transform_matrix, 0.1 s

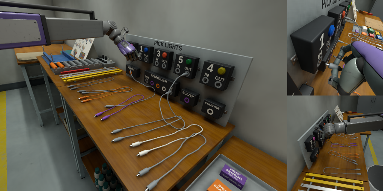R 839 172 168, 45 -3 -89, -6 -100 1, 0, tips 17 37 104, 22 58 103, 7 33 70, -8 28 63, -17 31 56. Base. Camera 287 -509 390, 61 65 -46, 75 -66 6
matrix: 0.890 -0.058 0.452 0.839 -0.049 -0.998 -0.031 0.172 0.453 0.006 -0.892 0.168; gripper: 0.000; thumb: 0.017 0.037 0.104; index: 0.022 0.058 0.103; middle: 0.007 0.033 0.070; ring: -0.008 0.028 0.063; little: -0.017 0.031 0.056
base: 0.000 0.000 0.000

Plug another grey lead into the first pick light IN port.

matrix: 0.890 -0.058 0.452 0.841 -0.049 -0.998 -0.031 0.171 0.453 0.005 -0.892 0.167; thumb: 0.021 0.049 0.097; index: 0.021 0.048 0.097; ring: -0.009 0.029 0.062; little: -0.016 0.031 0.057
